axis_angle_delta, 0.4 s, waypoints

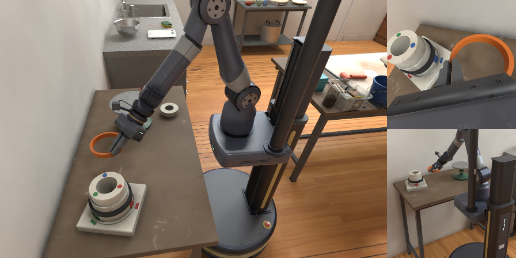R 547 178 124, 61 45 -65, 59 -81 0, 6. Base. Camera 357 750 700, -11 -75 -65, -99 12 3

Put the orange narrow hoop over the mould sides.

position: -3.8 12.9 6.2; rotation: 0.02 0.02 1.00 23.2; gripper: 0.0
